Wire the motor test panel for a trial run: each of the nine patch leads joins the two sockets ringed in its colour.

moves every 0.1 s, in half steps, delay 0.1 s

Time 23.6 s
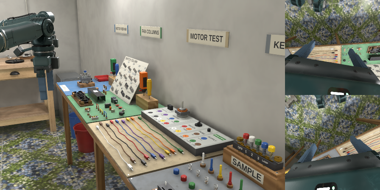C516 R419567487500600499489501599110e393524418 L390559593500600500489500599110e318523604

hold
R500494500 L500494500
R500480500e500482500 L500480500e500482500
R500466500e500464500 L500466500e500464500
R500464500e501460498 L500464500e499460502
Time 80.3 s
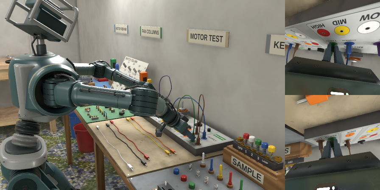C516 R553635548565571529459500591011e499568464 L543634610570571493511500599011e440574646

L500498500
R498502499
R496504498 L496504500500500500500
R489492494 L480492499
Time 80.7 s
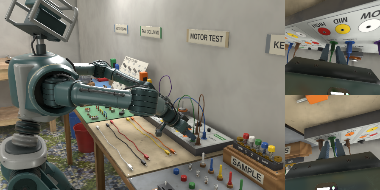C516 R553634548565571529459500591022e499567464 L543633610570571492511500599022e440574646

R479476489 L462478495
R467468485497498501500 L438468490502502501500
R462472482494494503500 L417470485504504505500
R462478482482486509500e493464487 L401478490512510516500e460462537
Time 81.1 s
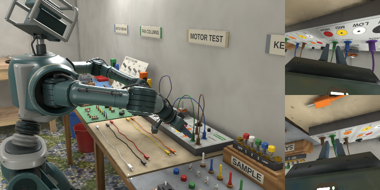C516 R547629545564571529458501591022e498566461 L532628608570571493512499599022e435572652

R464488483468476513500e498458499 L393488497519516528500e469448529
R467494485460470515500e501480503 L394496507522518535500e474448520
R469500486458468516500e505466521 L402502518526520536500
R471500487455468517500 L417502533528522537500
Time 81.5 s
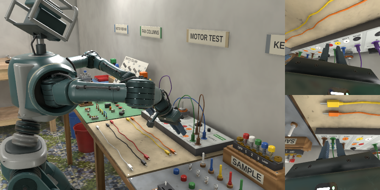C516 R539627541550585519438519576022e497557461 L507625609550586498527487595022e426560660

R473498488456468515500 L431502545527522539500
R473502486458468516500 L449502557525522538500
R478502486457468518500 L463502566525522538500
R484500492457468518500 L466502568526520536500
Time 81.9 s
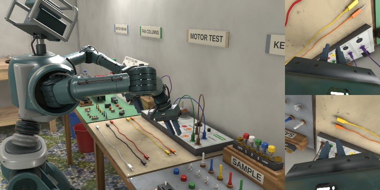C516 R533627538538593502421531553022e499552466 L496625619528596508545480587022e424556660

R488500496458468516500 L470502565526520536500
R491500495458468516500 L472502562528522537500e517480484
R496502495458468516500 L474500558526522536500
R499504497458468516500 L476502553527520535500
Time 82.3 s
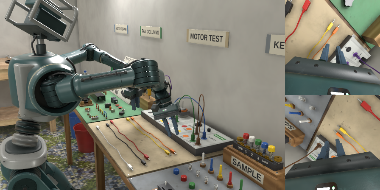C516 R531627537527593476407531517022e501548481 L488625635501596526567480572022e427551658

R498506499458468516500 L477506547527520535500
R498506499459468514500 L482508534525520534500
R498508499460468515500e499506565 L487508525525520534500
R498512499463472514500e497506562 L493510514523518530500
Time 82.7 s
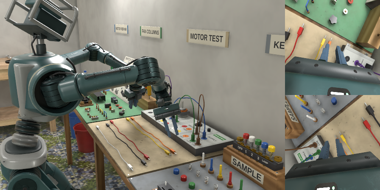C516 R531628537524585454403520485022e502549496 L484627643482587546581487556022e434551652

R498512499467476512500 L497512505520516526500
R498510499472478510500 L499510502517514523500
R500510500476482507500 L500510500514512521500
R500512500480486508500 L500510500511510517500
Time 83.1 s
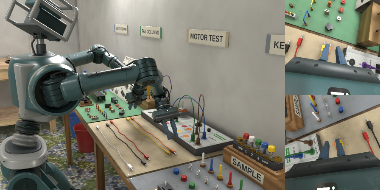C516 R531630536526576441406507467022e501551504 L484629644474577558588495547022e440553646

R500512500486488506500 L500512500510508512500
R500514500489492503500 L500514500507506508500
R500514500495496502500 L500516500
L501510498502500501500
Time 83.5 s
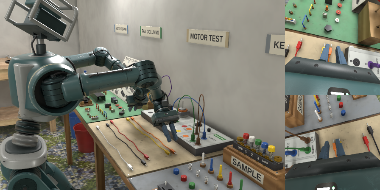C516 R531634536528571435409499460022e501555510 L484632644471571564591500542022e444557641

R500502500
L500500500
hold
R500504500500500500497 L500502500500500500497
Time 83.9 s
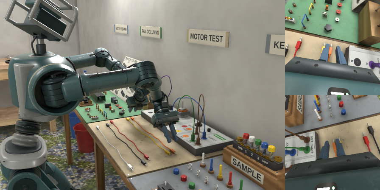C516 R531634536528571435409500460022e501555510 L484633643470571564591500542022e445557641

R501518503 L500516500
R502532505499500497500 L500532500
R501536503 L500538500498500499500e506516494
R502534501 L500534500
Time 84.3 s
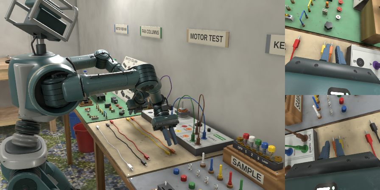C516 R531639537529570435408500460019e501558511 L484638643470571564591500542019e445560641

R500528500 L501528498
R500522500 L501522498
R500516500 L500516500
R500512500 L500512500
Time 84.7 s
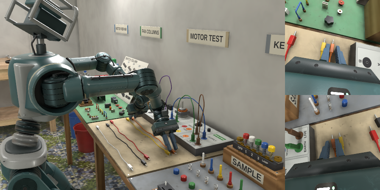C516 R531645537529570435409500460019e501563513 L484644643470571564591500542019e446564639

R500506500
L500502500
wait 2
R502504501502500501481 L500502500499500502481
hold
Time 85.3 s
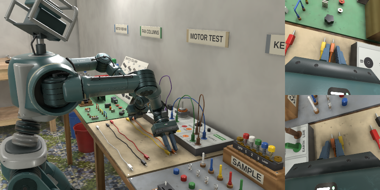C516 R531645537529570435409500460019e501563513 L484644643470571564591500542019e446564639

R502504501 L500502500500500500500
hold
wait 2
R502490501 L500490500
R502468501503500499500e501470489 L501468498499498497500
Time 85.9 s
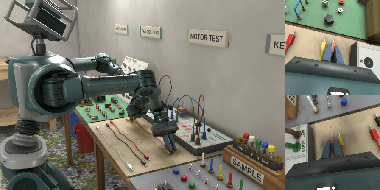C516 R530645537528570435408500460011e501563513 L484644643470571564591500542011e446564639

R502446501513506498500e504452471 L502446496492494489500
R500438500529514497500e508446446 L503436495483486477500
R499440502539520498500 L506440489477480467500
R499448502545524497500 L508448484474478464500
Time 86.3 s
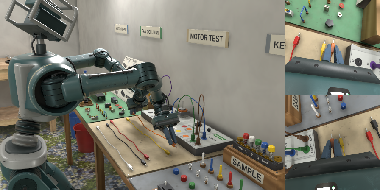C516 R531635537527577442407506464011e502555506 L484634643474577558588495547011e442557644

R500458504548524496500 L510458481472476463500
R500466504548524496500 L513468475471476462500e453480538
R502476505548524496500 L517476468471476462500
R501486507548524496500 L518484462471476462500
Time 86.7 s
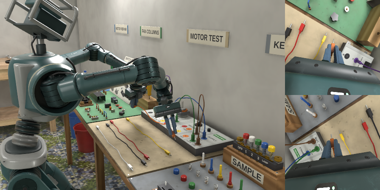C516 R531625538521592468403518487011e502548487 L487624638491593536575482564011e431550654

R501492507548524494500e488502424 L524492459471476460500
R504498509548524494500 L531498455471476460500
R509500514549524497500 L544500451471478462500
R516502517549524497500 L564502448471478462500
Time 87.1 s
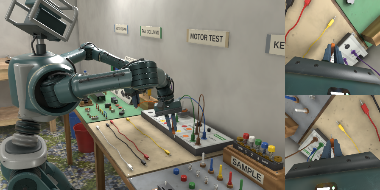C516 R531623540523597500403523513011e499549470 L492622629515598516555479581011e423552660

R520502522546522495500 L581502441473478461500e522520489
R521500525544520494500 L592500429475478462500e541518474
R522500527541520495500 L598500418475480466500e554524463
R519500528538518497500 L598500414478482468500e561530453
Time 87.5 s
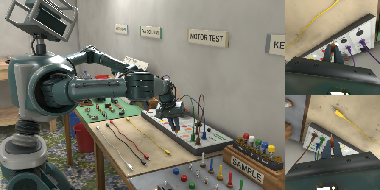C516 R535623545529591530409517537011e496555459 L509622616541591501534484593011e428556658

R517500527536518496500 L595500415480484469500e558530450
R518502525534516495500 L591500417481484472500e557532444
R516502525529514497500 L583502424484486475500e553534442
R516504525523512499500 L579504433486488479500
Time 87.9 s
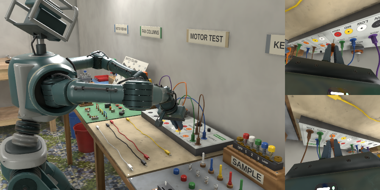C516 R539623551537579549415507552011e495560455 L530622597561579494518494598011e440563647

R518508525517508498500 L573506448491492484500
R520510526510504498500 L564510464496496491500
R519512524505502498500e512504524 L556512475497498496500
R518512521 L547512484
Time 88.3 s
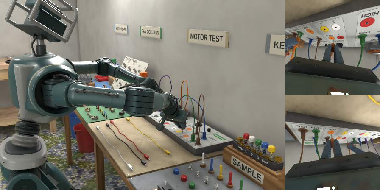C516 R543625556541571557419500558011e496565457 L546624585570571492511500599011e449570634

R516512517 L533512493
R511510513 L523510499503500499500
R507506508 L513506500
L504504500
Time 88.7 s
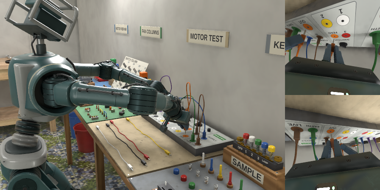C516 R547627560542570557419500559011e498565462 L554626583570571492511501599011e453572626

R501500503 L502502501
hold
hold
hold
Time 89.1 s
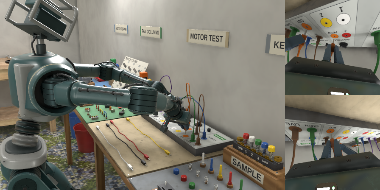C516 R547628561542570557419500559011e498566463 L555627583570571492511500599011e453573625

hold
R501506498 L502506501
R500510496 L502510501
R499512497 L502512501
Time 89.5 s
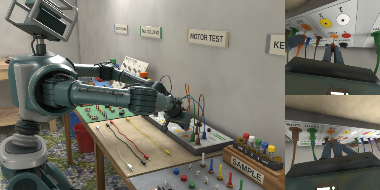C516 R547628561542570557419500558011e498566463 L555627583570571492511500599011e453573625

R500512500 L500512500
R500512500 L501512498
R500512500 L501514498
R500518500 L500518500
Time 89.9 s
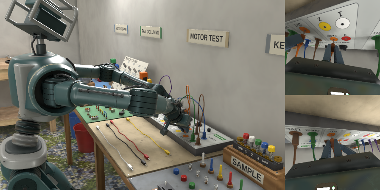C516 R547631561542570558419500558011e498568463 L555630583570571493511500599011e453575624

R500526500 L500526500
R501530498 L500530500
R501532498 L500534500
R501538498 L500538500e503512490
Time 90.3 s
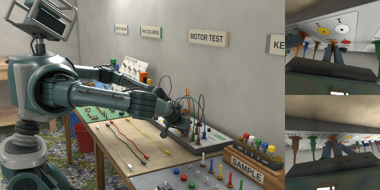C516 R547634561543569558419501558011e498570463 L555633583572569493511500599011e453578623

R503540499 L501540498
L501536498
R501536498 L501534498
R500526500 L501524498
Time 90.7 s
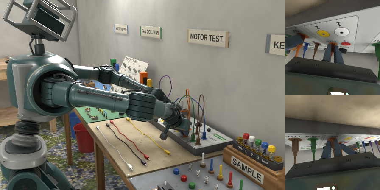C516 R547635561543568559419501558011e498571463 L555634583572569493510500599011e453577623

R500514500 L500512500
R500506500 L500504500
R500498500 L500498500
L500496500
